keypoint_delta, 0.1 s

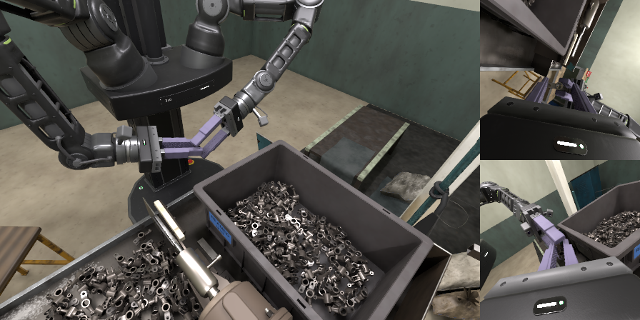R -101 416 498, 90 23 36, 31 22 -92, 17. L -92 422 505, -63 38 -67, -18 -92 -35, 55. Camera 640, 2 68 74, 100 -3 0

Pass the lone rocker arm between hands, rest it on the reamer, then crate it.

R500500500503502491497498509 L500500500496480492504520508
